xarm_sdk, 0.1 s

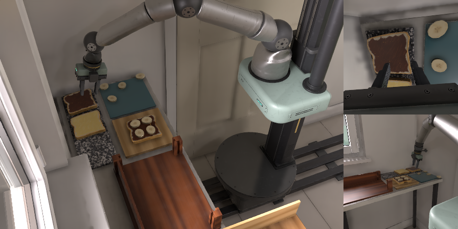R 732 -183 67, 24 1 -97, -97 -1 -24, 45. Base. Camera 840 1005 1118, -25 -65 -72, -93 36 -1
arm.set_servo_cartesian([732.3, -183.4, 67.4, -165.9, 0.3, -89.4])
arm.set_gripper_position(347)
base.move(0.0, 0.0, 0.0)

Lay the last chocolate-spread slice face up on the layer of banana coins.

arm.set_servo_cartesian([732.7, -183.6, 67.0, -166.0, 0.2, -89.5])
